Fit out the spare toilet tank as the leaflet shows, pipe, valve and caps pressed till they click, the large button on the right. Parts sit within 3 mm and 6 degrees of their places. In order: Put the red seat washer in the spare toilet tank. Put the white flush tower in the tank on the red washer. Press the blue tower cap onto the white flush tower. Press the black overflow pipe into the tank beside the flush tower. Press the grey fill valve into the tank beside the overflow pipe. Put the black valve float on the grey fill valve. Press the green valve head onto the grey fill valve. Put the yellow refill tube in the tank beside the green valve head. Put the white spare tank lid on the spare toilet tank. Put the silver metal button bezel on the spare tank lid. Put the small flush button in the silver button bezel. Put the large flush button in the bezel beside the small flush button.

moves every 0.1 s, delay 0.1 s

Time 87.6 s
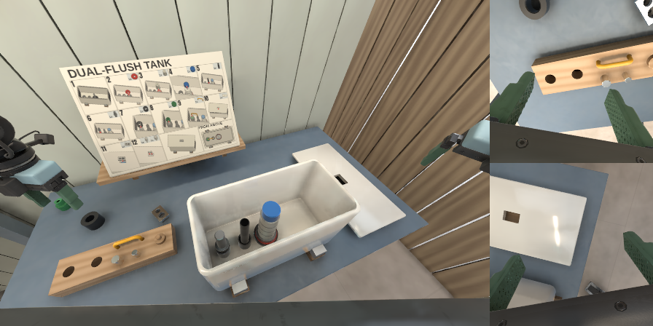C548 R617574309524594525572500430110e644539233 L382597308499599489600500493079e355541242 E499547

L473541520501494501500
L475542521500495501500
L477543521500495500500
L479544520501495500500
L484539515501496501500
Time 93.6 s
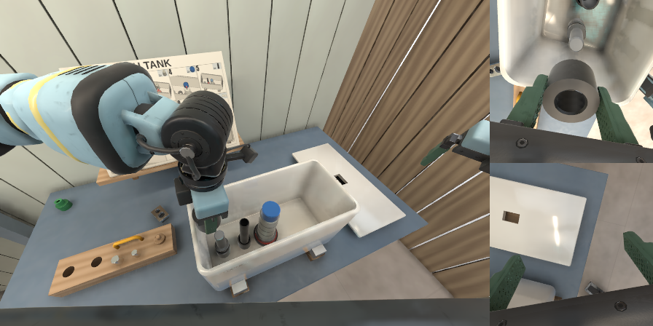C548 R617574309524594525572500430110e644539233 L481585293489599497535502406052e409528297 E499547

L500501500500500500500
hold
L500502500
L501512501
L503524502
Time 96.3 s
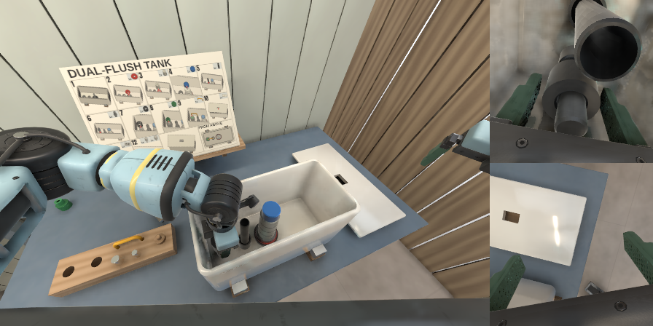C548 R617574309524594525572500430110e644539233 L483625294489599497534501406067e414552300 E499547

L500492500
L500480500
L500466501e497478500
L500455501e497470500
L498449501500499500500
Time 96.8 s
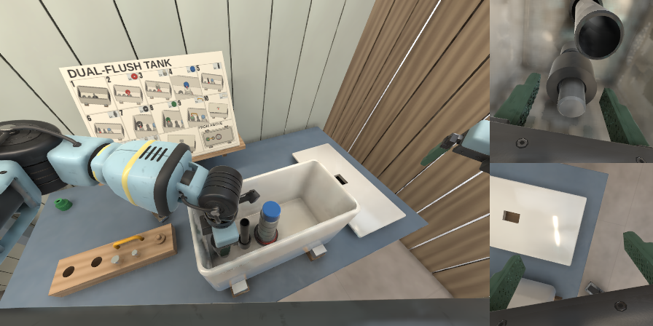C548 R617574309524594525572500430110e644539233 L483617294490599497534501406067e414547300 E499547

L493450501500497500500
L483454505501494500485
L470462508503490499500
L460473511504487499500
L454483512504485499500e454491474
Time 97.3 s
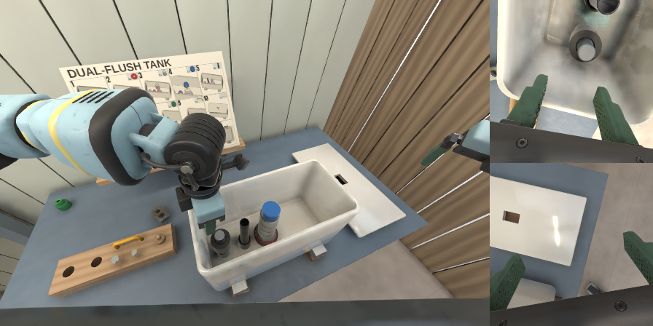C548 R617574309524594525572500430110e644539232 L476591296491600499543503410052e403532296 E499547

L451490512504484499500e454495470
L450495513505483499500e455501467
L449499513505483499500e459504465
L449500513505483499500
L450500513505484499500
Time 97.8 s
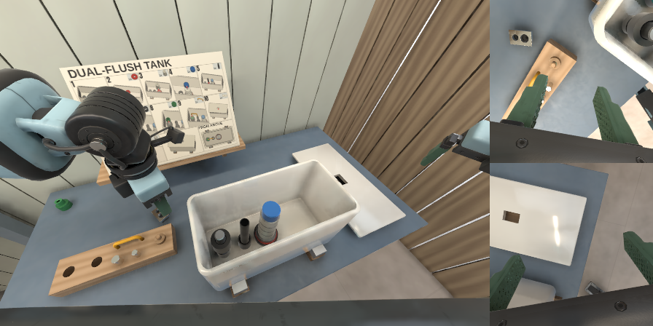C548 R617574309524594525572500430110e644539233 L449586303493600506568509428052e378531279 E499547

L449500513505483499500
L449500513505483499500
L449500513505483499500
L449500513506483499500
L449501513506484499500e485505467
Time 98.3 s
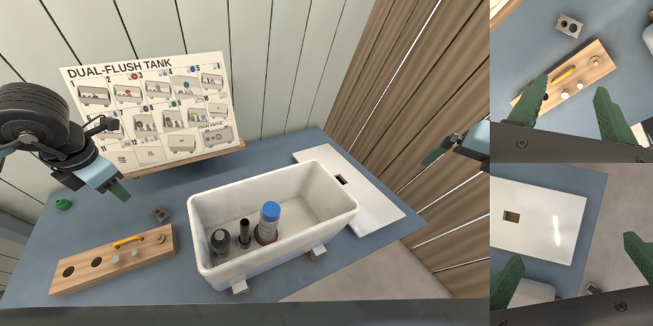C548 R617574309524594525572500430110e644539232 L418585311493599513590512457052e360537254 E499547

L449502514505484499500e488505470
L450504514505483499500e491506475
L450508513505483499500e493506478
L450512512505484499500
L451515512505484499500
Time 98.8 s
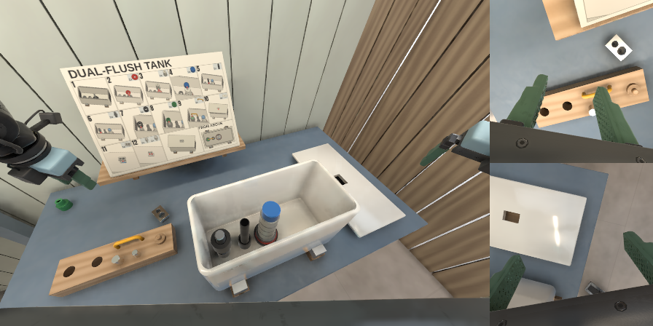C548 R617574309524594525572500430110e644539233 L393588318491598520598512485052e356539243 E499547

L452518512505484499500
L453521512505485500500
L455524511505485500500
L457527511505486499500
L458530510505486499500
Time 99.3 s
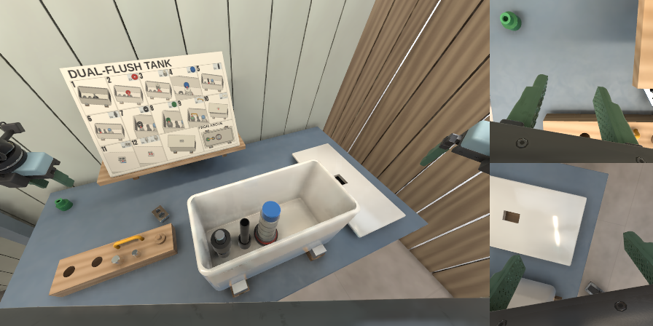C548 R617574309524594525572500430110e644539233 L366598325487596525598510516052e354543237 E499547

L459532510505487499500
L460532511504487499500
L460532511504487499500
L460532510505487499500e503504516
L460532510505487499500
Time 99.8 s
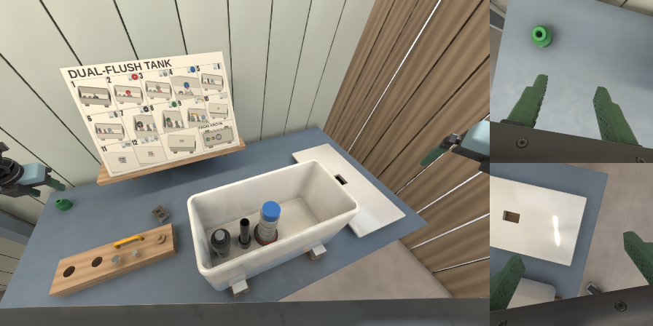C548 R617574309524594525572500430110e644539233 L341617331482594529590504543052e355546242 E499547

L461531512504487500500
L469530511503490500500
L482526510502495500500
L493518507
hold
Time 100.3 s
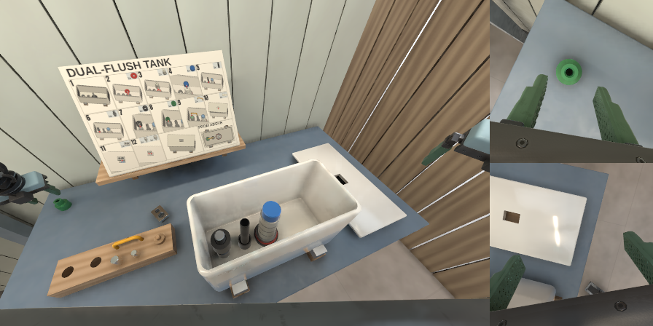C548 R617573309524594525572500430110e644539232 L325631336478593530582501558052e359550251 E499547

L500501501
hold
hold
L500509502
L498517503501499500500
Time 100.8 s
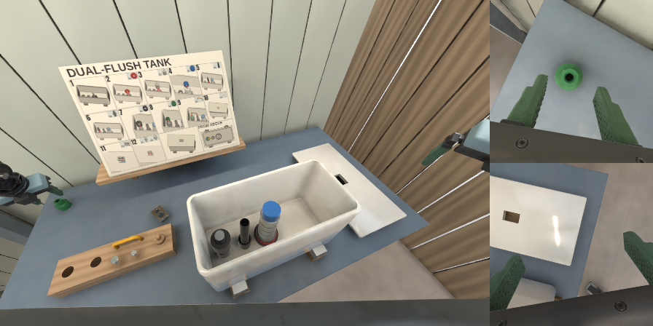C548 R617573309524594525572500430110e644539233 L325634337478593531582500557052e360552254 E499547

L496521504
L495521504
L496517504
L498511503
L499505502
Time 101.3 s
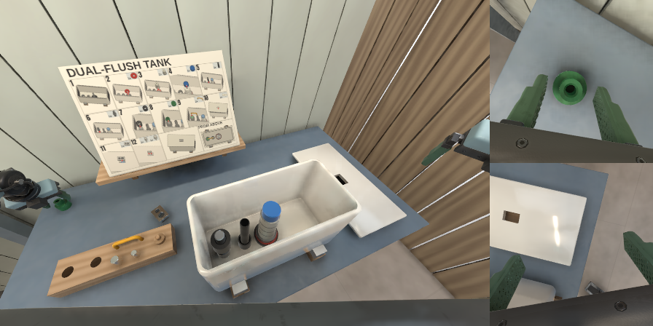C548 R617573309524594525572500430110e644539232 L323643339478593531581500558052e363558259 E499547

hold
hold
L500500500500500500460
L500500500500500500460
L500500500500500500460
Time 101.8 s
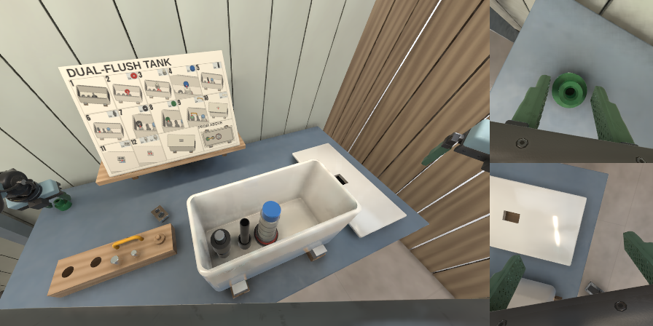C548 R617573309524594525572500430110e644539232 L322644339478592531581500558039e364559260 E499547

L500500500500500500468
hold
hold
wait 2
L505489496500501500500
L513477492500503500500
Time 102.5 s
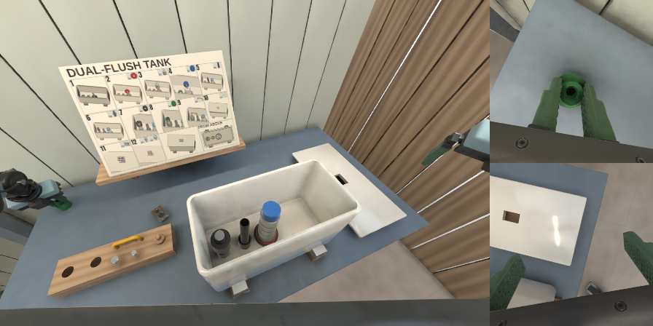C548 R617573309524594525572500430110e644539232 L324643338478592531582500558023e363557258 E499547

L525473489500508500500
L538476488499512499500
L545478488499515499500
L548479489500517499500
L549480489500517499500
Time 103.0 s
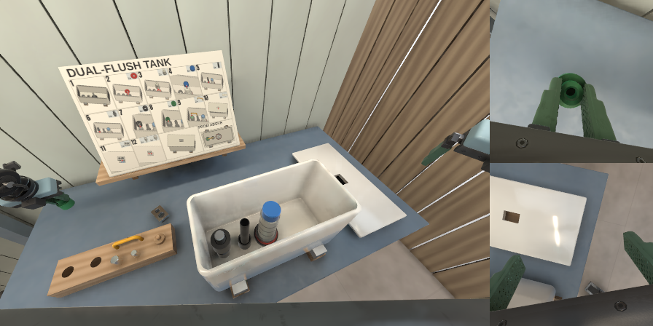C548 R617573309524594525572500430110e644539232 L341630333484592535591500541023e356549245 E499547

L549479488500517500500
L549479488500517500500
L549479488500517499500
L550479488499517499500
L549479489499517499500
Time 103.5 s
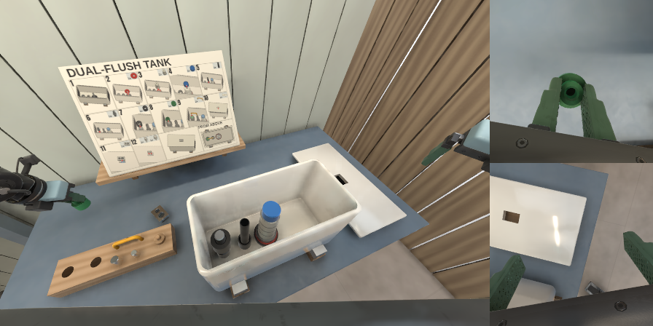C548 R617573309524594525572500430110e644539232 L367619326495592539599501510023e353546233 E499547

L549479488500517500500
L549479488500517500500
L549479488500518499500
L549479488499518499500e500495506
L549479488499517500500e500493510
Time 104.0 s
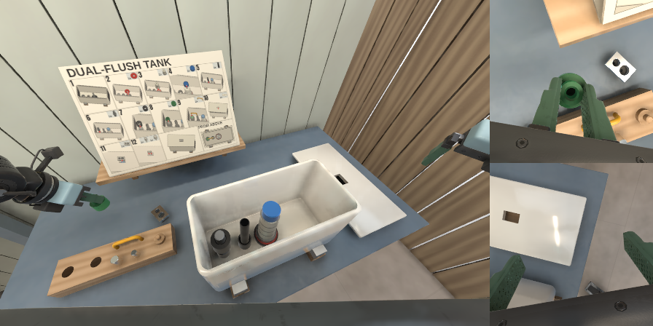C548 R617573309524594525572500430110e644539232 L394607319508592538597501478023e353545231 E499547

L549479488500517500500
L548480487500517499500
L548479487500517499500
L548478487500516500500
L548478487500517500500
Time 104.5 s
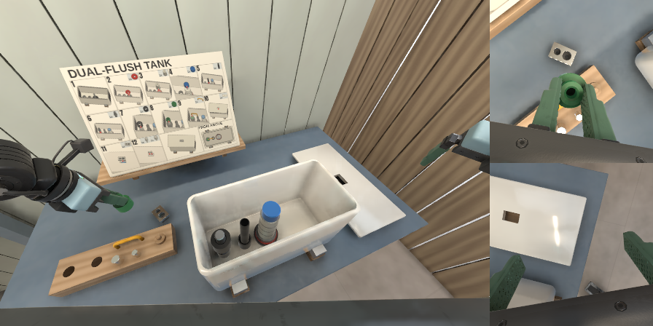C548 R617574309524594525572500430110e644539233 L421596312519592534585501448023e354543238 E499547

L548479487500517500500e509489530
L548479487499517500500
L548479487500517500500
L548479487500517499500
L547479487500517499500
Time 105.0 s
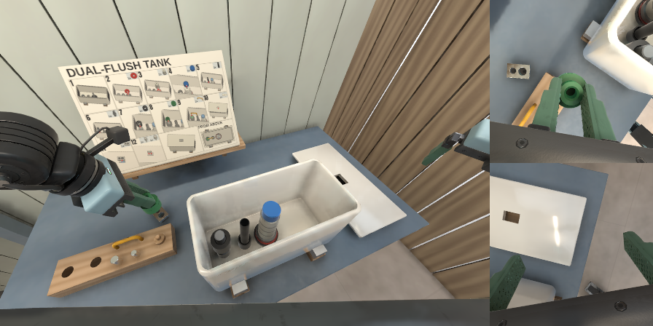C548 R617573309524594525572500430110e644539232 L447584304528592526564502424023e361536255 E499547

L547479487500516500500
L547479487500516500500e531479537
L546481488500516500500
L533494491500512499500
L518509494500507499500
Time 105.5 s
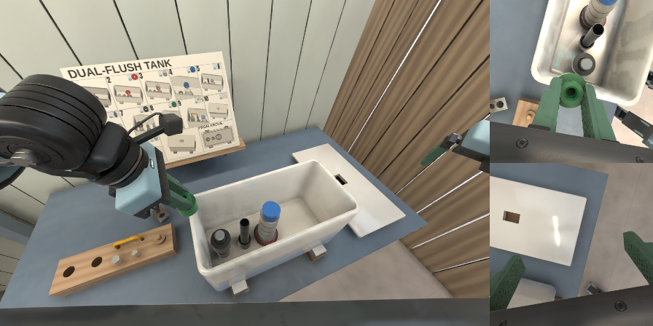C548 R617574309524594525572500430110e644539233 L473574296534593516537502407023e378528278 E499547

L507510498
hold
hold
hold
L504511499
L508522498
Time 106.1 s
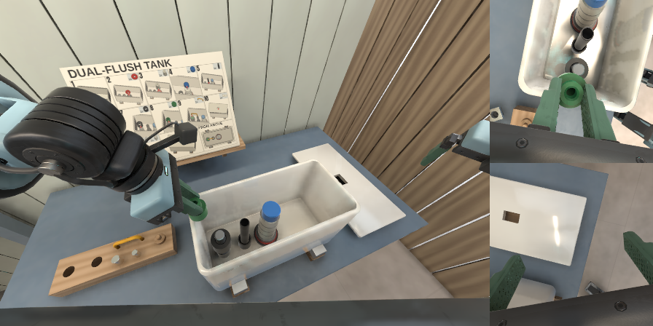C548 R617574309524594525572500430110e644539233 L476577296535592516535503406023e380530280 E499547

L511529497499500500500
L512532498e511513512
L513533498
L512531497
L509525498
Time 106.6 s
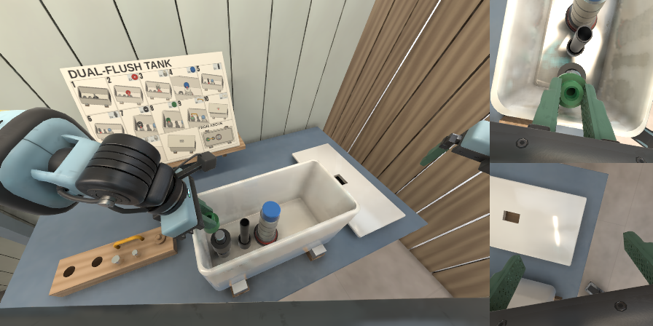C548 R617574310524594525572500430110e644539233 L481593295535592515535501406023e385536286 E499547

L505518499
L502514499
L501513499
L500512500
L500510500
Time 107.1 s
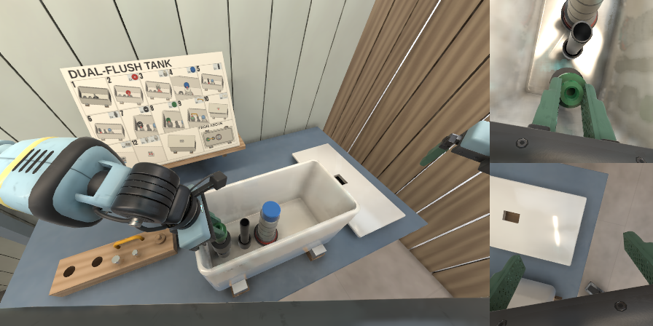C548 R617574310524594525572500430110e644539233 L484603294535592515535502406023e388543288 E499547

L499509500e500502500
L499511500
L499512500500500500500
L499513500
L499511500
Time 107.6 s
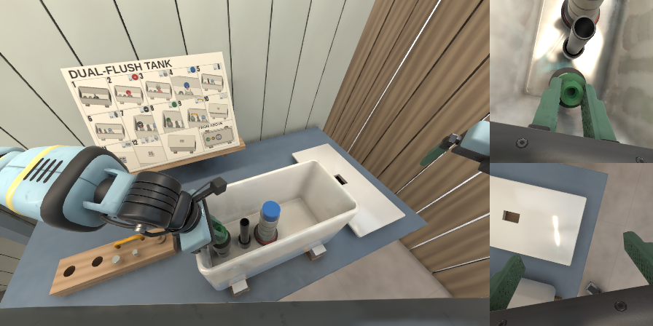C547 R617574310524594525572500430110e644539233 L484607294536592516535502406023e388545288 E499547

hold
L499510500499500501500
hold
L499509500
L499507500
L499504500499500501500
L499501500
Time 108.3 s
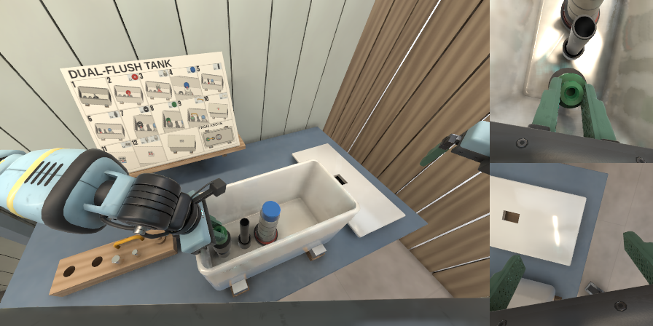C548 R617574309524594525572500430110e644539233 L484607294537592515535502406023e387546288 E499547

L499499500500500500500
L499498500
hold
hold
L500499500500500500515
hold
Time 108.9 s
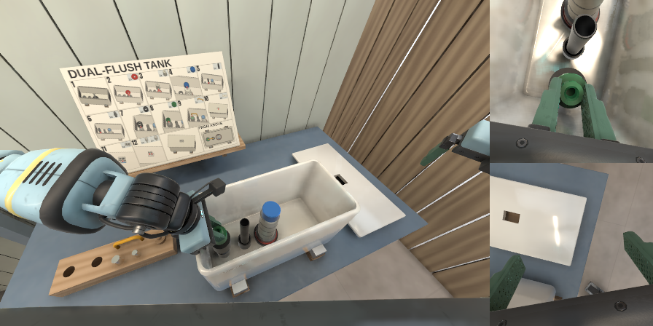C548 R617574309524594525572500430110e644539233 L484607294537592515535502406023e387546288 E499547

hold
hold
L499493500
L499481501
L495470507500500501492
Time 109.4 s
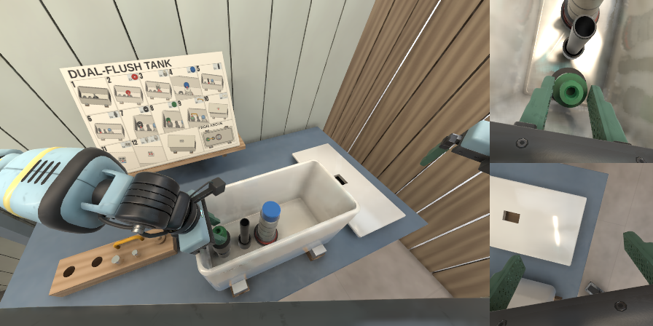C548 R617574309524594525572500430110e644539233 L484606294537592515535502406038e387545287 E499547

L488463517499500501500e490474491
L477466520499500501500
L464477518499500502500
L455490513499500502500
L451502507499500501500
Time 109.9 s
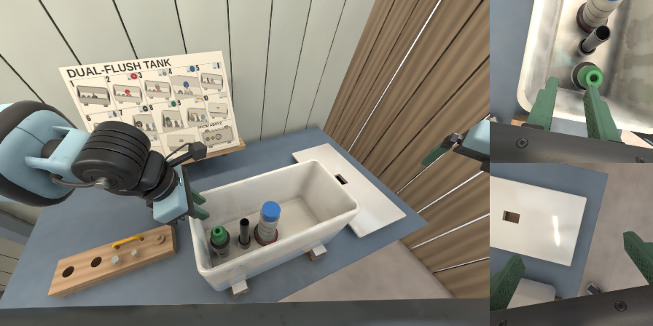C548 R617573309524594525572500430110e644539232 L471588302535593514535502406030e375535276 E499547

L451512501499500501500e469507460
L453519498499500502500
L455523497499500502500
L455526496
L455526496499500501500
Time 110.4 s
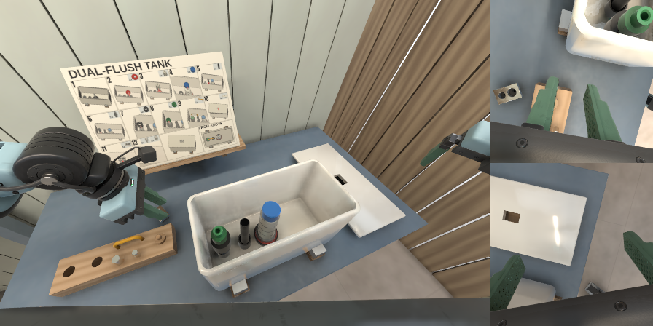C548 R617574309524594525572500430110e644539233 L447596303533594513535501406030e362540259 E499547

L456527495499500502500
L456527495499500502500
L456527496
L457528496499500501500
L459529495499500502500
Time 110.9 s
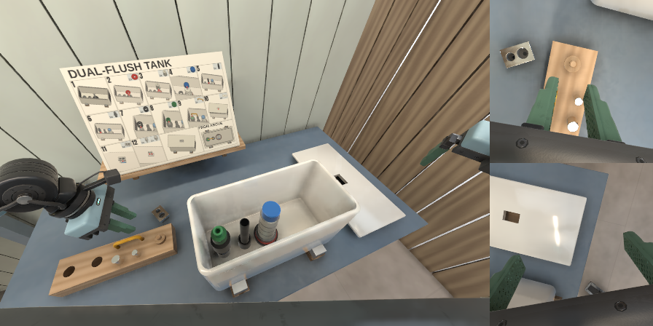C548 R617574309524594525572500430110e644539233 L420612301530595511534500406030e354546236 E499547

L468528496
L482526498
L494518500
L499508500
hold
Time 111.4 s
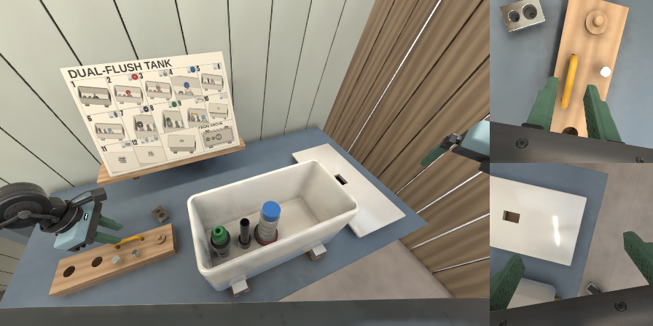C548 R617574309524594525572500430110e644539233 L409625300529595510534500406030e353547233 E499547

hold
hold
L500509500500499500500
L501518500
L501522500
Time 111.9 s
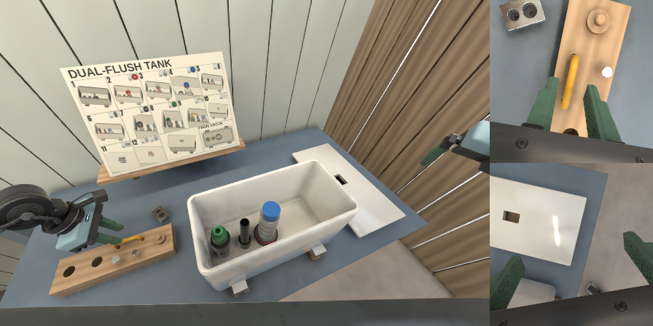C548 R617574309524594525572500430110e644539233 L409627300529595511535500406030e353548233 E499547

L501522500
L500518500
L500512500
L500506500
hold
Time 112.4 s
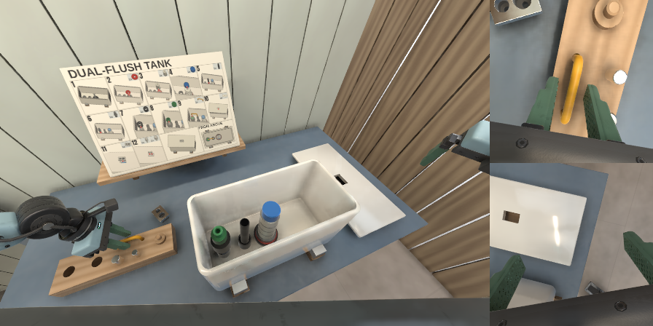C548 R617574309524594525572500430110e644539233 L409637300529595511535500406030e354550237 E499547

hold
L500500500500500500470
hold
hold
hold
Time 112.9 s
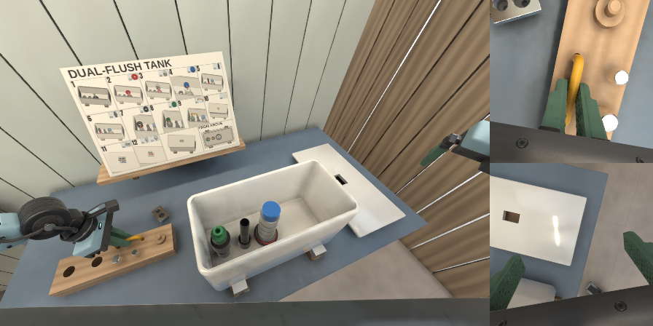C548 R617574309524594525572500430110e644539233 L409637300529595511535500406009e354550237 E499547

hold
hold
L500487500
L500475500
L500467500
L502465500
